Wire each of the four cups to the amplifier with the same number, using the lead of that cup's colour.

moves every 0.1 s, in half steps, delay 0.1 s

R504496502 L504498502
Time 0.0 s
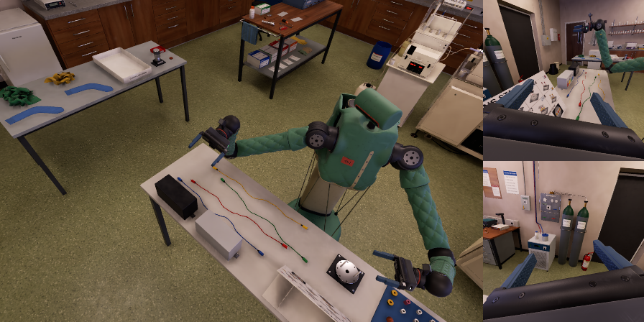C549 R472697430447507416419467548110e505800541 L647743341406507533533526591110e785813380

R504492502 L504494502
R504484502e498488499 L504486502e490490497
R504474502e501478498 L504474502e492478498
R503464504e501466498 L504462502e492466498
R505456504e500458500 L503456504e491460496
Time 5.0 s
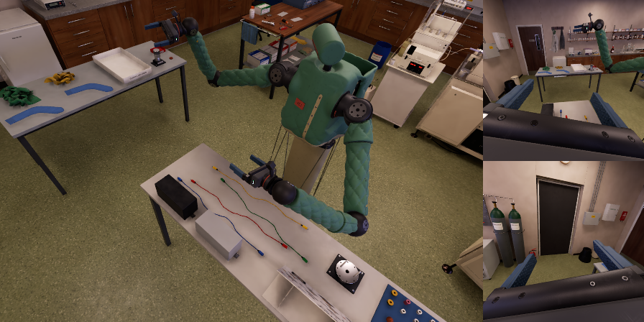C549 R395647585414507449450467580110e475750665 L510693426431507572571526565110e654763396

B497479481
B498485486
B499493493
hold
hold
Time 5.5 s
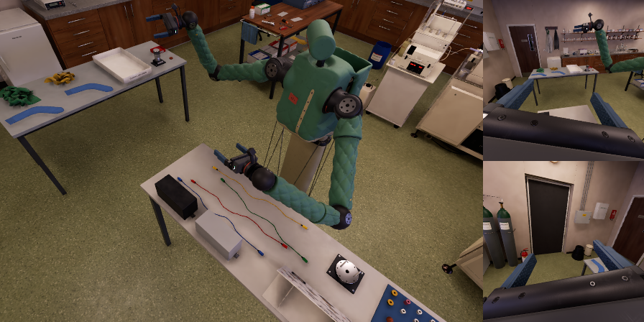C549 R391647604412507454454467582110e475750683 L498692439435507576574526562110e636763403

hold
hold
hold
hold
hold
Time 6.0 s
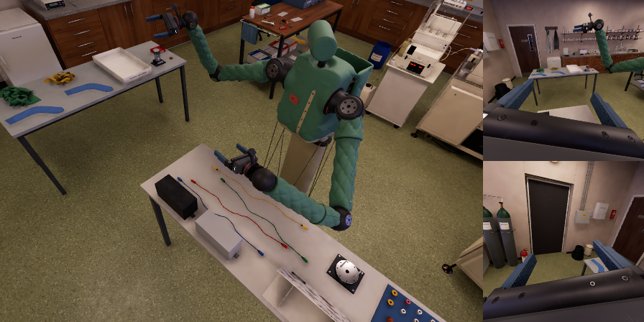C549 R391647604412507454454467582110e476751683 L498692439435507576574526562110e636763403

hold
R508494497 L506498498
R506496500 E509500
E533499
E566498
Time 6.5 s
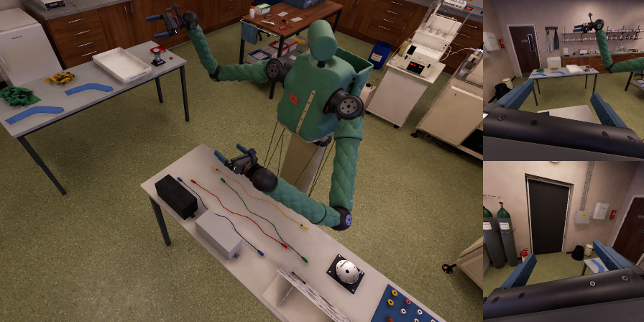C549 R391647604412507454454467582110e476750683 L498693439435507576574526562110e636763403

E599497
R504496500 E624496
E636496
E634496
E620496
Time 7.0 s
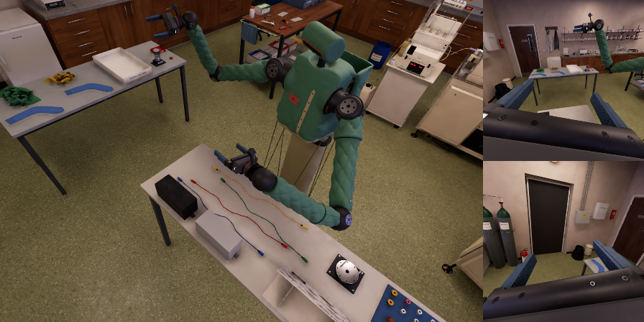C549 R391647604412507454454467582110e476751683 L498693439435507576574526562110e636763403

E591497
E554498
hold
hold
hold
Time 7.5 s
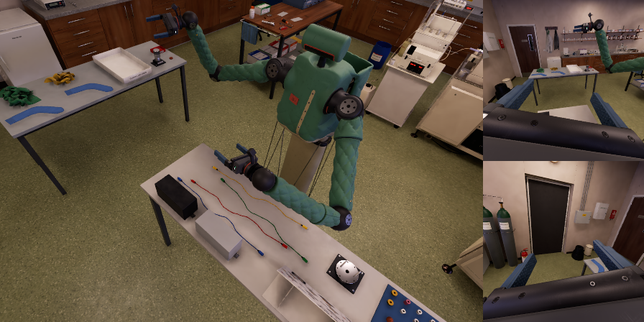C549 R391647604412507454454467582110e476751683 L498693439435507576574526562110e636763403

hold
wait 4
L500498500498498501500
L496498498497496502500
L492500496495494504500
L488502494492492506500
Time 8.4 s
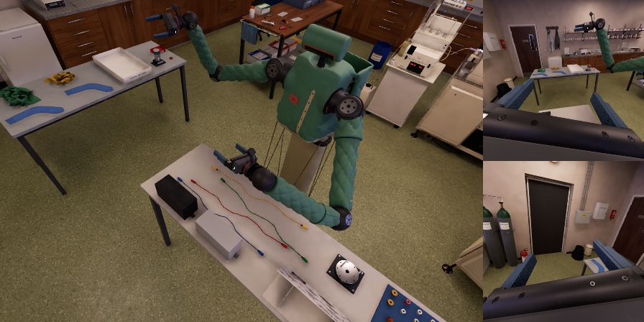C549 R391647604412507454454467582110e476751683 L497693439434508575573527562110e636762403

L484502492492488509500
L481502492490488510500
L477502490487486510500
L474502487487484513500e481506508
L473502485486482514500e482510509
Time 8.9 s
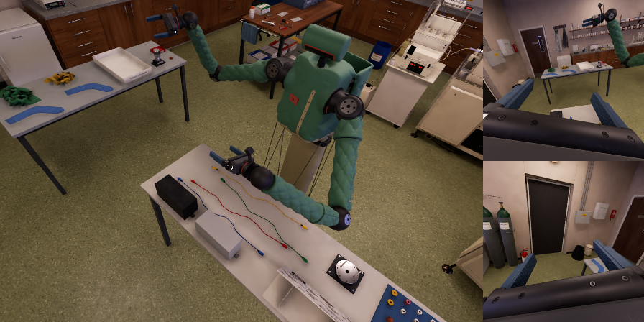C549 R391647604412507454454467582110e476751683 L491694437426508567564538566110e635763403

L472500484484480515500e482508509
L469496484481478518500e482506506
L471494482478478520500e482506506
L471492479476476521500e481506508
L471486479473476524500
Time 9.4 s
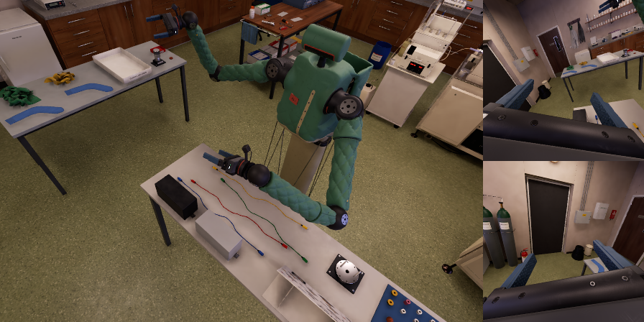C549 R391647604412507454454467582110e476751683 L482694433414506551545558568110e633765405

L472484481471476525500
L474480480470474526500
L478476482467474529500
L482470486464474531500e479508509
L485466491462474532500e479504509
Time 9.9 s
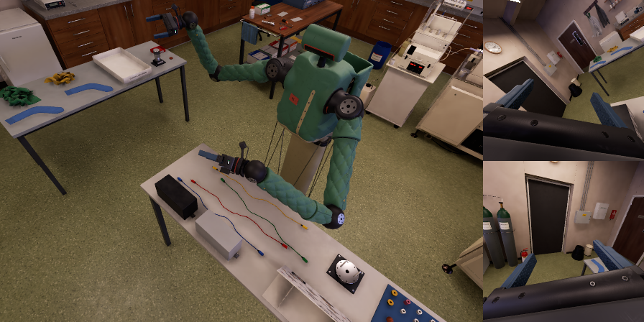C549 R391647604412507454454467582110e476750683 L474690427405495530513582555110e629766407

L488464494459476532500e479504509
L487466500454476531500e476502509
L485472504447474529500e475498504
L482478509440474527500e476492501
L478486517433474525500e476488499
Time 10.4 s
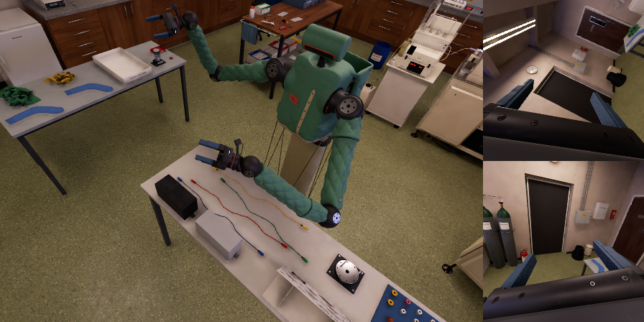C549 R391647604412507454454467582110e476750683 L469682426404476513478596515110e625767408

L477490523427474524500e475486497
L479492532426474525500e475484497
L481492540423474525500e476484496
L483496549419476526500
L485502555419478526500
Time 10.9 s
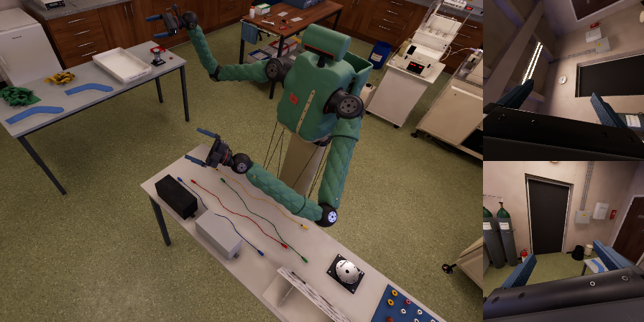C549 R391647604412507454454467582110e476750683 L462680433408462512462575446110e620764408

L486506560419480526500
L488512568417480527500
L488520573417482527500
L489528577417486527500
L490534581414488527500e473476495
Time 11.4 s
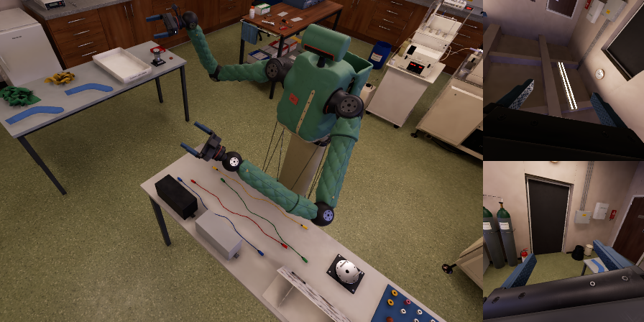C549 R391647604412507454454467582110e476750683 L457683450415455528466505406110e615761407

L493544579417490527500e474482500
L493556582414492530500e473484501
L493564579414494530500e473484501
L494570571417496527500e474484500
L496576567417498527500e474484500
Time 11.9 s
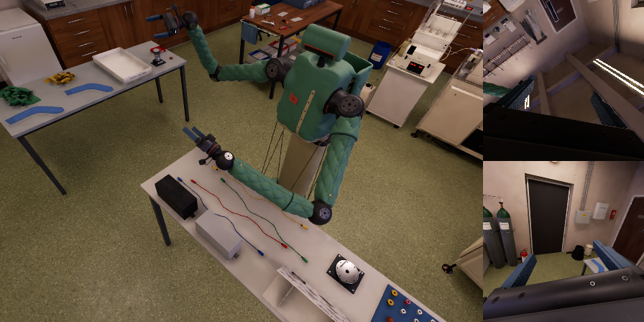C549 R391647604412507454454467582110e476750683 L454697472423465553484430431110e611756406

L497582561420500527500e476484501
L498586552421502526500e475486504
L499588544423506525500e475486504
L500592536426508523500e475488504
L501592527429508523500e475490504
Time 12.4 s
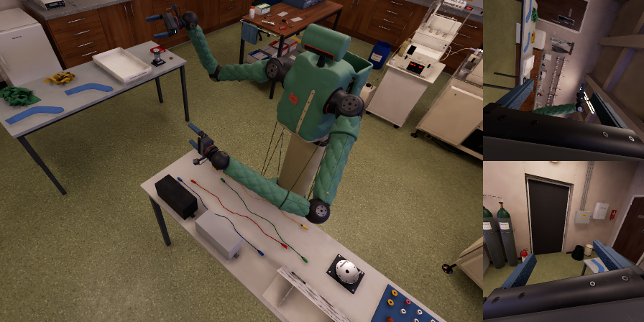C549 R391647604412507454454467582110e476750683 L452720487429493570507400498110e607752405

L500590520432510520500e475490504
L501586512435510518500e477490506
L501582504437512517500e478490505
L502578499441512516500e478490505
L502574493443512515500e479492506
